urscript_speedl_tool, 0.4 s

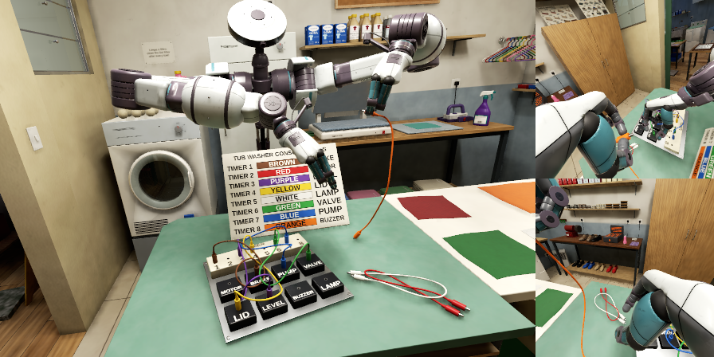R 147 295 749, 50 87 6, 11 1 -99, 17, tips 21 32 153, 23 84 155, 9 55 92. L 266 133 789, -26 96 8, 35 1 94, 0, tips 24 -43 133, 28 -69 136, 9 -56 78. Base. Camera 536, -2 35 94, 100 7 0

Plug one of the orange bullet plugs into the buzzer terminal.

speedl(in_tool([0.092, 0.000, 0.153, 0.00, 0.00, 0.00]), a=5) # right
rq_move(218) # right
set_thumb([0.000, 0.000, 0.000]) # right
set_index([0.000, 0.000, 0.000]) # right
set_middle([0.000, 0.000, 0.000]) # right
speedl(in_tool([-0.017, 0.025, -0.229, -0.02, 0.39, 0.05]), a=5) # left
rq_move(254) # left
set_thumb([0.000, 0.000, 0.000]) # left
set_index([0.000, 0.000, 0.000]) # left
set_middle([0.000, 0.000, 0.000]) # left
set_base([0.000, 0.000, 0.000])
